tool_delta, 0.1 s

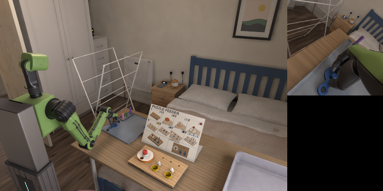R -281 967 1436, 0 100 -1, 42 1 91, 19, tips 15 31 125, 23 63 126, 6 65 126, -10 40 66. Base. Camera 995, -1 44 90, 100 2 0

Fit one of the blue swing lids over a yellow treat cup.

R500500500500500500490t500506500i500494500m500494500r500500500 B500500500
